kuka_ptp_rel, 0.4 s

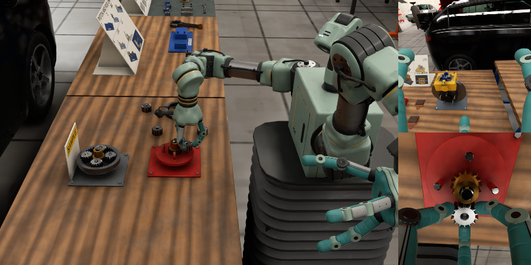R joints 83 33 -72 118 -139 134 -29, 425 -129 936, 1 0 -100, -46 -89 0, 31, tips 0 -24 145, 21 11 146, -20 11 145. L joints 167 19 69 108 30 143 114, 217 590 1301, 98 3 -19, 11 -89 44, 142, tips 0 82 147, 71 -41 147, -71 -41 147. Torso joints 303. Base. Camera 432 1140 1793, -3 -84 -54, -100 2 2

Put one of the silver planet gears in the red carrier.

R: PTP_REL {A1 -1.12, A2 0.12, A3 -0.46, A4 0.28, A5 -0.63, A6 -0.97, A7 0.53}
R: GRIP(16.2)
R: SET_thumb({thumb_x 0.0, thumb_y 1.5, thumb_z -0.3})
R: SET_index({index_x -2.3, index_y -1.3, index_z -1.1})
R: SET_middle({middle_x 0.7, middle_y -1.6, middle_z -1.0})
